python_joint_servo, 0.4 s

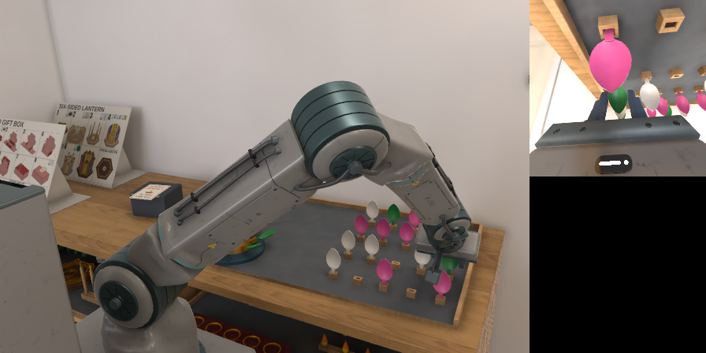R joints 80 48 47 104 0 12 -54, 561 -366 57, 67 2 -74, -3 100 0, 35. Torso joints 462. Base. Camera -364 -496 568, 80 50 -33, 51 -86 -5
arm.servo_j([1.400, 0.833, 0.824, 1.808, 0.008, 0.207, -0.950])
arm.gripper.move(0.035)
torso.move(0.462)
base.move(0.000, 0.000, 0.000)

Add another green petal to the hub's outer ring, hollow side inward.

arm.servo_j([1.401, 0.840, 0.828, 1.807, 0.006, 0.202, -0.952])
arm.gripper.move(0.031)
